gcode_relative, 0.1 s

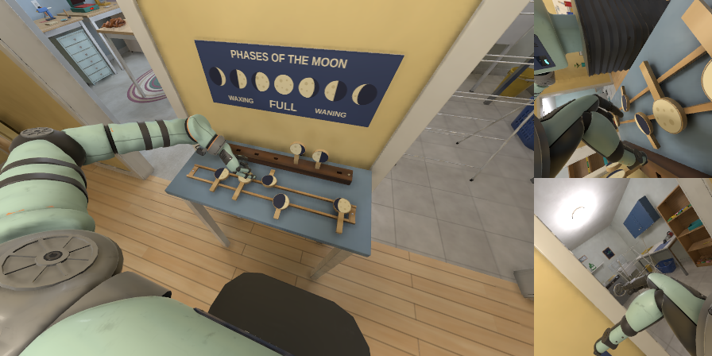R 483 -224 1317, 80 59 -5, 59 -81 -3, 81, tips 13 -10 103, 18 89 104, 3 90 105. L 473 234 880, 53 -49 -69, 74 67 9, 44, tips 13 0 104, 12 -78 105, 5 -36 62. Base. Head 20 46. Camera 138 28 1347, 54 23 -81, 34 -94 -5

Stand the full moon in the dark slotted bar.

T2 G91 G1 X-0.9 Y6.6 Z-5.9 A1.7 B3.4 C1.2 S44.5
